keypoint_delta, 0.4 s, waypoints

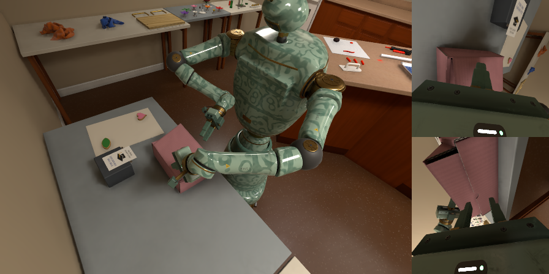R 43 658 612, -46 42 -78, 36 89 27, 39. L -66 617 418, -48 76 45, -45 -65 61, 0. Base. Camera 755, 6 73 68, 100 -8 0

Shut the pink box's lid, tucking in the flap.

R432506577503476497484460483 L539482568500500501501500501 B500500500
